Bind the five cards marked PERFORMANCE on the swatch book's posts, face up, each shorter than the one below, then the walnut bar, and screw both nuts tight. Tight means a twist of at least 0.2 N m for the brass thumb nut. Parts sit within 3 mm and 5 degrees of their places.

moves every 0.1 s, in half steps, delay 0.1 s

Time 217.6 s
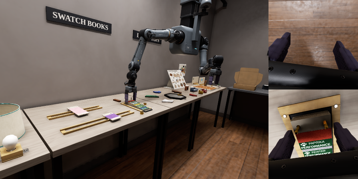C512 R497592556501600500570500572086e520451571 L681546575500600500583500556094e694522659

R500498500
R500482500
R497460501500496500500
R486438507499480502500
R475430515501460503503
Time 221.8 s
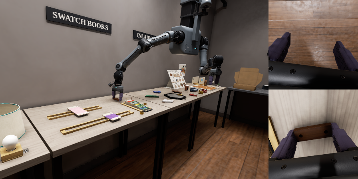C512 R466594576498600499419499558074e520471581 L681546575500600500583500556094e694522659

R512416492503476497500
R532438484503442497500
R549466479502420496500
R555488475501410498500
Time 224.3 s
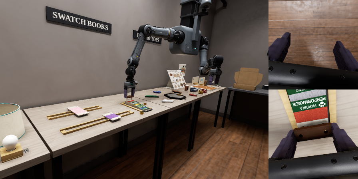C512 R494584559500600500431500428074e519443572 L681546575500600500583500556094e694522659

R500514500
R500516500
R500518500
R500520500
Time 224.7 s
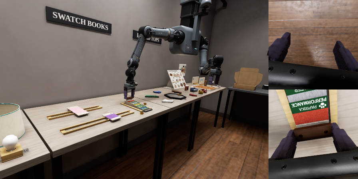C512 R494587559500600500430500428074e520447572 L681546575500600500583500556094e694522659

R498516499
R500512500
hold
hold
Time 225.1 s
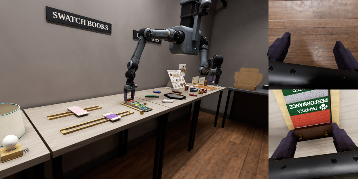C512 R494590559500600500430500428074e520449572 L681546575500600500583500556094e694522659

R500500500
hold
hold
hold
R500500500500500500513
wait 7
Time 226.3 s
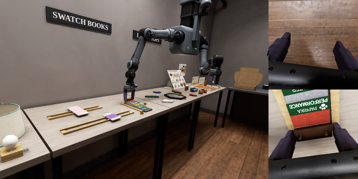C512 R493590559500600500430500428087e520449572 L681546575500600500583500556094e694522659

R500494500
R500476500
R503458488500508500500
R515446463500528500500
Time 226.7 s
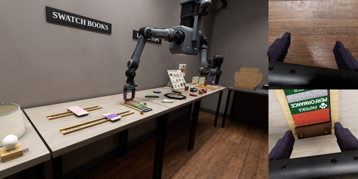C512 R494586559500600500430500429087e520447572 L681546575500600500583500556094e694522659

R529452436500550500460
R542478412500568500460
R551502398500580500460
R553514394500586500500
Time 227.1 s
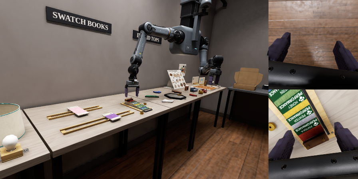C512 R501579543500600500407500464086e520440572 L681546575500600500583500556094e694522659

R551516393500586500463
R551520393500584500500
R548524394500580500500
R545526402500576500500
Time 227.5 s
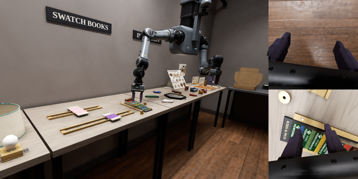C512 R512583519500600500404500528047e523453568 L681546575500600500583500556094e694522659

R540524417499566502500
R530518439499548502500
R517512464499530502500
R505504485
